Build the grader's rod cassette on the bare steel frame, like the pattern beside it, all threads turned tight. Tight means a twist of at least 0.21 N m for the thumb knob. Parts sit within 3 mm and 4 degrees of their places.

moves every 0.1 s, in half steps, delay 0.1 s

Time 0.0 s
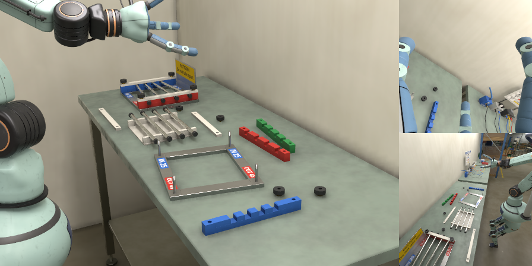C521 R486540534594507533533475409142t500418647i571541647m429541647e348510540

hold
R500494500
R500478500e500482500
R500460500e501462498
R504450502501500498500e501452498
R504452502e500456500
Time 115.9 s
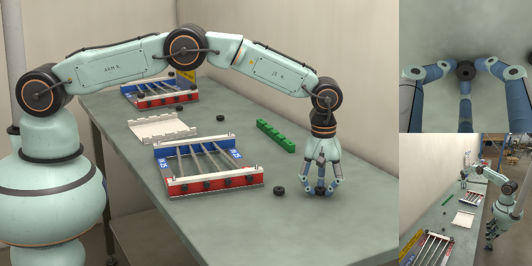C521 R568648530500600500429500571029t500477647i520511647m481511647e487555539

Rt500510496i488493494m512493494
Rt500507497i491495496m508495496
hold
Rm509496496
hold
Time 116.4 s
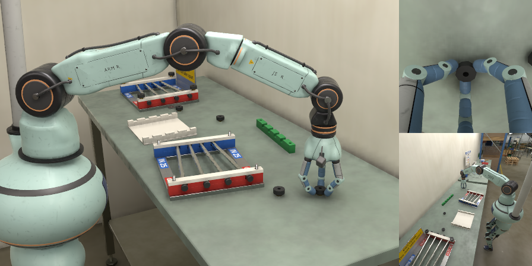C521 R568648530500600500429500571024t500480646i518510645m483509645e487555539

R500496500t500507497i491494496m509495496
R500472500i490494496
R495448503500498500500t500508497m510495496
R475432511500490500500
R453428520500482500500i490494495m510495495
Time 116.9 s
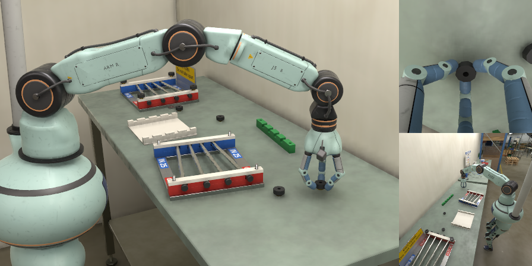C521 R568642530500600500429500570024t500480646i518510646m483509646e486552539

R433440528500476500500t500509497i489493495m511494495
R421458533499472502500t500509496i488493494m512493494
R411464538501466503500
R404462540501464503500
R399460542499462502500
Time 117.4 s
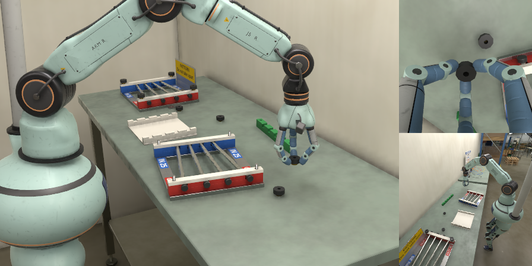C521 R550628538500600500414500552024t500480646i518510646m484509646e473525544

R406466540499464502500
R433492528501474503500
R465518516501486503500
R487522506
hold
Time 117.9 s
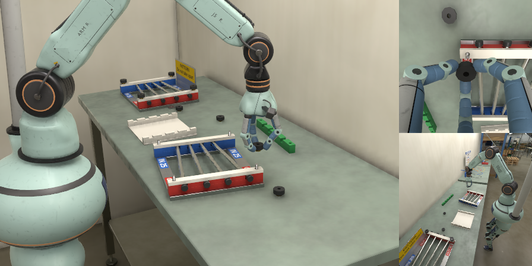C521 R529623546500600500404500528024t500480646i518510646m484509646e459510549

hold
hold
R501520498
R501540496
R501542496
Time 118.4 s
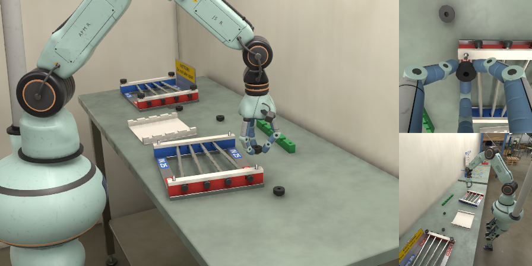C521 R529626546500600500404500527024t500480646i518510646m484509646e460511549

R499530497
R498514499
hold
R500504500i488492494m512495495
hold
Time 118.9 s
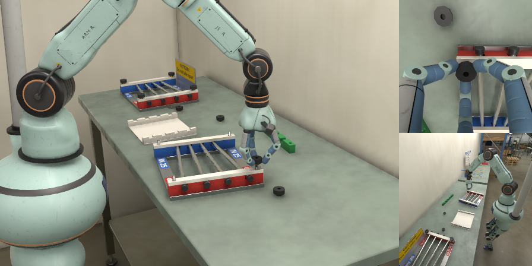C521 R529632546500600500404500527023t500480646i518510646m484509645e463514548

R500502500
R500498500
R500494500
R500500500
R500508500
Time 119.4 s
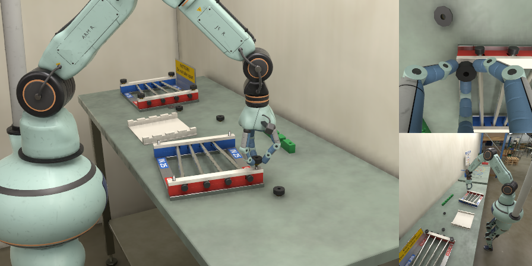C521 R529632546499600500404499527024t500480646i518510646m484510646e463513548

hold
hold
R500498500
R502494501
R502500501
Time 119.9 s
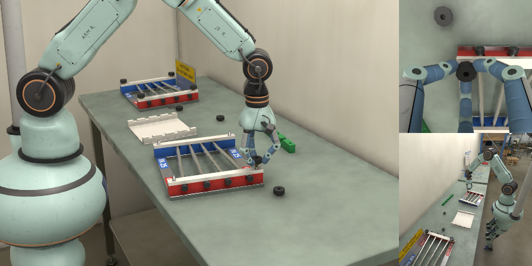C521 R529632546500600500404500527023t500480646i518510646m484510646e463513548

R500508500i487493494m511493494
hold
hold
hold
R499498502
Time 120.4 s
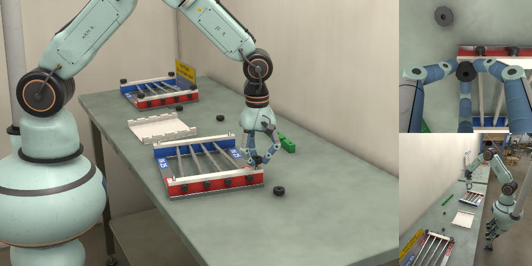C521 R529632546500600500404500527023t500480646i518510646m484509645e463514548

R499494504
R499500502
R500508500
R500508500
hold
